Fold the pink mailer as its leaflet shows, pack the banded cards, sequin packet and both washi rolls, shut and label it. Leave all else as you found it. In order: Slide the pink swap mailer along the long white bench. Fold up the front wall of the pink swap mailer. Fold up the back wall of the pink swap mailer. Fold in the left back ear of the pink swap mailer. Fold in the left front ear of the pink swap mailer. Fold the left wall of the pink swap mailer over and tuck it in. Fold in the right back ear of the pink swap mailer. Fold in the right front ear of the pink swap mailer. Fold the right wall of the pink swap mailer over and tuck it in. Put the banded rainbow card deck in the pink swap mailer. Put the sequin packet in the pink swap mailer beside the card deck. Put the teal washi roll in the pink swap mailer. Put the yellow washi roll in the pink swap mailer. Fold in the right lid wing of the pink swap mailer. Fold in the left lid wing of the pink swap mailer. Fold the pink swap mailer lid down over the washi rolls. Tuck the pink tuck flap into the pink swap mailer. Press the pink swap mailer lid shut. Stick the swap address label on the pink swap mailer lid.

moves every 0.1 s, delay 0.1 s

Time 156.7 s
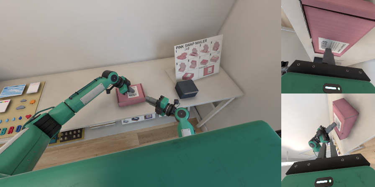C555 R509651350420516557505598480014e562654226 L487670375556582514476500597000e401621294 E488555

L503500482
L504503485
L503509491
L501512497
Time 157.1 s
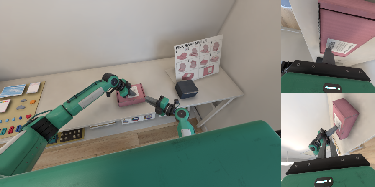C555 R509651350420516557505598480014e562654227 L489672370555582514476500597000e399624291 E488555

L500509499
hold
hold
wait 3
R501500500
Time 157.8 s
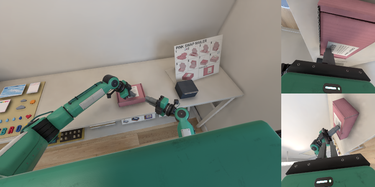C555 R509651350420516557505598480014e562654227 L489673370556582514476500597000e400624291 E488555

hold
hold
hold
R500499500500500500536 L498484498500500500540
L494466495500500500540
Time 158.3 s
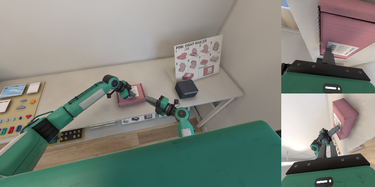C555 R509651350420516557505598480014e562654227 L489673370556582514476500597000e399624291 E488555

L484460490500500500540e476485499
L474466484500500500527
R500499498 L466468480
L466472479
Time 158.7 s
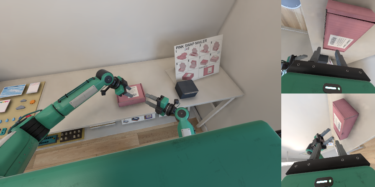C555 R509651350420516557505598480050e562654227 L480657365556582514476500597050e386618287 E488555

L479483487
L493494495
hold
hold
